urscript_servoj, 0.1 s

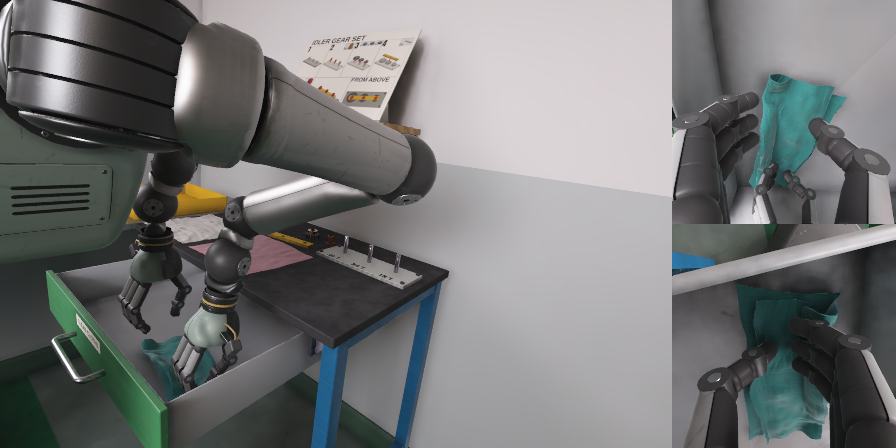R joints 81 14 -121 122 -61 -14 21, 253 -46 693, -18 3 -98, -98 13 18, 13, tips 0 -16 145, 23 14 147, 0 15 147, -23 14 147. L joints 90 19 -121 142 -70 -24 29, 249 117 757, 1 1 -100, 100 -1 1, 50, tips 0 34 145, 23 -33 147, 0 -33 146, -23 -33 147. Torso joints 665. Base. Camera -30 -536 1153, 76 60 -25, 64 -76 11
servoj([1.4197, 0.2390, -2.1049, 2.1222, -1.0697, -0.2526, 0.3681]) # right
rq_move(229) # right
set_thumb([0.000, -0.016, 0.145]) # right
set_index([0.023, 0.014, 0.147]) # right
set_middle([0.000, 0.015, 0.147]) # right
set_ring([-0.023, 0.014, 0.147]) # right
servoj([1.5775, 0.3274, -2.1183, 2.4796, -1.2255, -0.4183, 0.4999]) # left
rq_move(154) # left
set_thumb([0.000, 0.034, 0.145]) # left
set_index([0.023, -0.033, 0.147]) # left
set_middle([0.000, -0.033, 0.146]) # left
set_ring([-0.023, -0.033, 0.147]) # left
set_torso([0.665])
set_base([0.000, 0.000, 0.0000])

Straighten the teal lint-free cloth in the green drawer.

servoj([1.4165, 0.2388, -2.1068, 2.1198, -1.0675, -0.2558, 0.3665]) # right
rq_move(153) # left
set_thumb([0.000, 0.035, 0.145]) # left
set_base([0.000, 0.000, -0.0003])
